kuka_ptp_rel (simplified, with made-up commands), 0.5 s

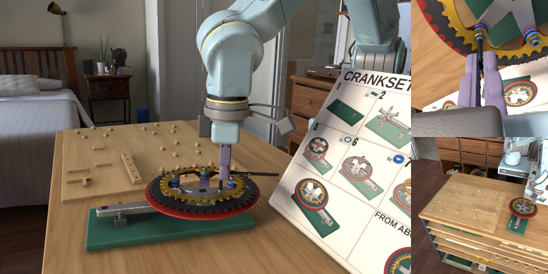R joints -35 51 -18 83 3 57 21, 608 243 945, 1 -1 -100, -43 -91 1, 4. Torso joints 581. Base. Camera 822 714 1156, -34 -89 -29, -93 35 1

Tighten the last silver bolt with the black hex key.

PTP_REL {A1 -7.22, A2 4.18, A3 -14.48, A4 -2.38, A5 12.09, A6 7.19, A7 43.22}
GRIP(0.0)
